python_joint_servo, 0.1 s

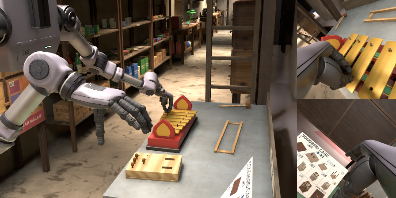R joints 11 27 132 23 -80 11, 522 -326 439, 36 1 -93, 92 14 36, 96, tips 15 -12 123, 26 105 124, 5 106 125, -16 106 122, -40 102 103. L joints -5 49 52 25 -32 53, 318 784 113, 2 1 -100, -48 -87 -2, 4, tips 14 -37 124, 21 -54 125, 5 -58 125, -12 -43 56, -28 -40 51. Torso joints 638. Base. Camera 805 -980 728, -31 91 -29, 95 31 -3
right.servo_j([0.189, 0.476, 2.298, 0.409, -1.402, 0.194])
right.gripper.move(0.096)
right.move_thumb(0.015, -0.012, 0.123)
right.move_index(0.026, 0.105, 0.124)
right.move_middle(0.005, 0.106, 0.125)
right.move_ring(-0.016, 0.106, 0.122)
right.move_little(-0.040, 0.102, 0.103)
left.servo_j([-0.082, 0.857, 0.907, 0.435, -0.561, 0.931])
left.gripper.move(0.004)
left.move_thumb(0.014, -0.037, 0.124)
left.move_index(0.021, -0.054, 0.125)
left.move_middle(0.005, -0.058, 0.125)
left.move_ring(-0.012, -0.043, 0.056)
left.move_little(-0.028, -0.040, 0.051)
torso.move(0.638)
base.move(0.000, 0.000, 0.000)

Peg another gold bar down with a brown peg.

left.servo_j([-0.057, 0.842, 0.872, 0.428, -0.546, 0.910])
left.gripper.move(0.000)
left.move_thumb(0.016, -0.054, 0.117)
left.move_index(0.020, -0.047, 0.122)
left.move_middle(0.005, -0.047, 0.119)
left.move_little(-0.027, -0.040, 0.051)
